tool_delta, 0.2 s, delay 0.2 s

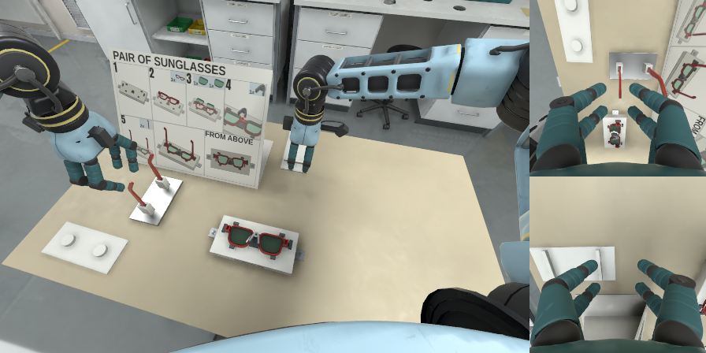R 95 459 391, 0 100 0, -24 0 -97, 52, tips 19 -34 131, 19 34 131, -19 34 131, -19 -34 131. L -285 353 258, 0 100 0, 24 0 97, 30, tips 19 23 131, 19 -23 131, -19 -23 131, -19 23 131. Base. Camera 534, 0 81 58, 100 0 0

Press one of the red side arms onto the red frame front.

R500500500500500500501t500500500i500500500m500500500r500500500 L494503550501500501488t500494500i500505500m500505500r500495500 B500500500
